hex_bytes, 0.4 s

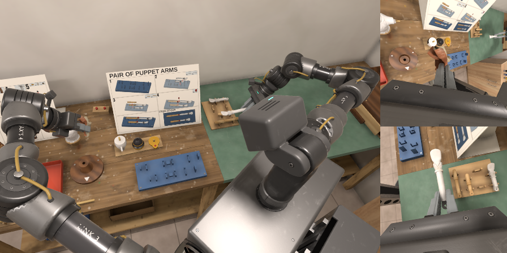R 294 887 779, -52 84 -15, -27 1 96, 14. L -326 734 532, 46 81 35, 89 -44 -15, 2. Base. Camera 1047, 4 80 60, 100 -5 0

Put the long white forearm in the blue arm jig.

6B5DE19A17FC804814FFF7F9801805800800800FFF800800800
